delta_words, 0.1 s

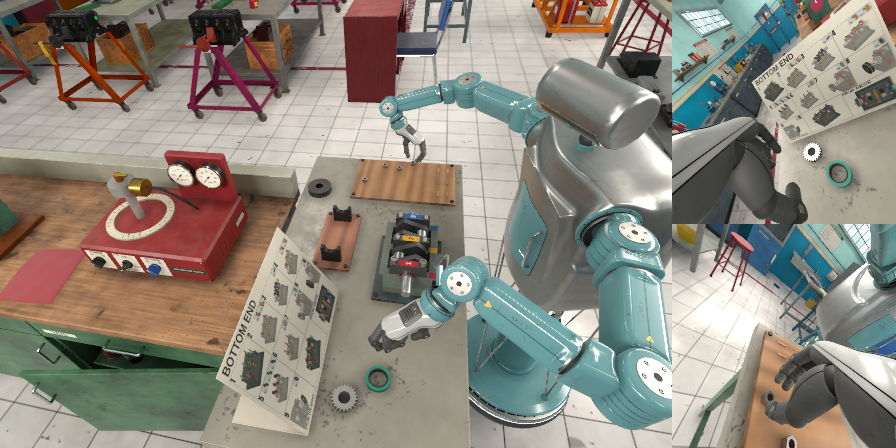R 239 897 1277, 0 100 0, 81 0 -59, 27, tips 15 26 124, 24 68 125, 6 68 125. L 75 736 393, 0 100 0, 97 0 26, 31, tips 16 -15 108, 16 -79 109, 6 -44 74. Base. Camera 938, -5 70 71, 100 7 0

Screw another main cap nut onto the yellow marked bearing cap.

R right 1 down 14 tipaway 0 close 1t500500500i500499500m500499500 L right 0 close 1t500500500i500500500 B500500500
